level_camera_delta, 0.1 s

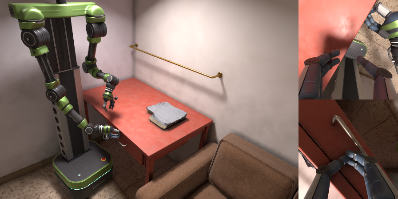R -205 1024 1289, 67 67 32, -73 68 9, 0, tips 0 -4 144, 12 3 146, -12 3 146. L -292 860 1418, 0 100 0, -46 0 -89, 40, tips 0 29 146, 12 -28 147, -12 -28 147. Base. Camera 1747, 2 47 88, 100 -4 0

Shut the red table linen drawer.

R502499501499499500500t500502499i500497498m500495498 L500500500500500500518t500512500i500488500m500487500 B500500500
